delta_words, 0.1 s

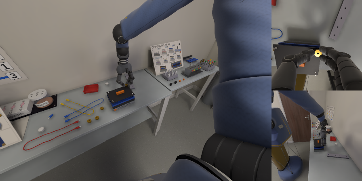R -78 470 606, 0 100 1, 85 0 52, 13, tips 0 -18 176, 15 16 178, -15 18 178. Base. Camera 590, 0 66 75, 100 0 0

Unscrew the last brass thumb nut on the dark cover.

R right 1 up 1 near 2 ccw 24 close 12t500509496i500495498m500492497 B500500500
